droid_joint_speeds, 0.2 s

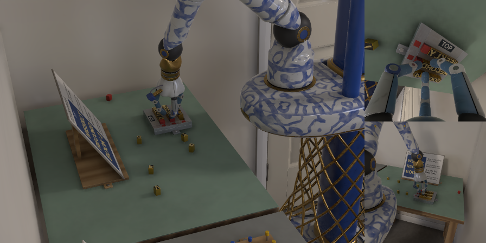R joints -11 42 -34 125 37 19 40, 404 -165 49, 0 -20 -98, -1 -98 20, 22, tips 0 -16 144, 18 10 147, -18 11 147. Torso joints 579. Base. Camera 875 1479 990, -26 -83 -50, -95 32 -5

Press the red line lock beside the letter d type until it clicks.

[-0.05, -0.05, -0.07, 0.02, -0.04, 0.05, 0.02, 0.81, 0.000, -0.009, 0.003, 0.000, 0.000, 0.000, 0.000, 0.000, 0.000, -0.001, 0.000, 0.000, 0.00]
